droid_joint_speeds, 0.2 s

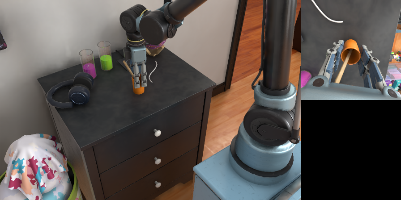R joints -20 10 134 -1 89 129, 733 175 62, 0 0 -100, -95 32 0, 45. Camera -69 636 740, 64 -41 -65, -55 -83 -2

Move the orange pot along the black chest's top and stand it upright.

[0.01, 0.02, 0.02, 0.02, 0.01, -0.01, 0.67]
